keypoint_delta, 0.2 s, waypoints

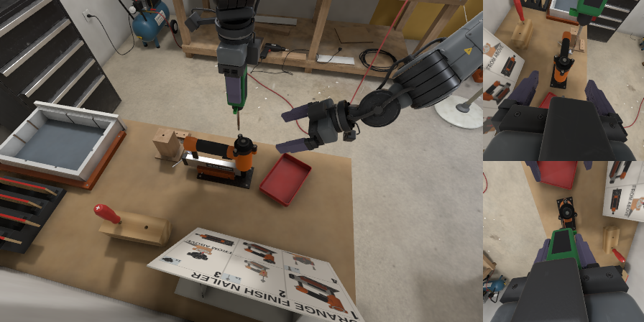R -15 353 414, 0 100 -1, -22 -1 -97, 46. L 104 449 366, -80 57 18, 22 0 97, 94. Base. Camera 1544, -1 85 53, 100 2 0

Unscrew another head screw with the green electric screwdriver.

R503514510498499490502500509 L500500499 B500499500
